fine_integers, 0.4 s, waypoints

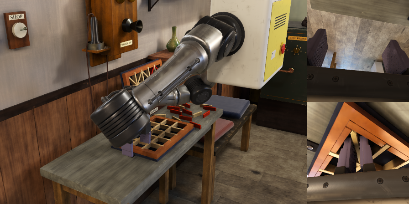R 440 106 29, 0 0 -100, 71 -70 0, 11. L 260 300 139, 0 -1 -100, 1 -100 1, 94. Camera -315 1119 668, 49 -80 -35, -85 -53 -1
43972,10611,2940,28989,12078,24,1051,26017,29977,13890,31319,103,-78,9390

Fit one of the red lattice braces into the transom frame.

43326,8056,5793,29299,11310,17,1050,26014,29980,13889,31319,103,-78,9390
